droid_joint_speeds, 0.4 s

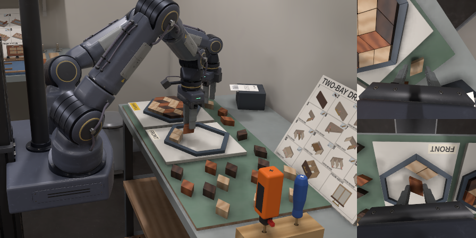R joints -26 46 5 92 -26 55 42, 451 11 87, 0 0 -100, -10 100 0, 33. L joints 12 60 7 46 -27 72 -49, 648 321 47, 0 0 -100, 75 66 0, 46. Torso joints 541. Base. Camera -65 -1374 707, 30 87 -38, 95 -32 3

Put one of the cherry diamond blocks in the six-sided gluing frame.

[-0.08, 0.09, -0.05, -0.08, 0.04, 0.01, 0.22, 0.75, 0.00, 0.00, 0.00, 0.00, 0.00, 0.00, 0.00, 0.58, 0.000, 0.000, 0.000, 0.000]
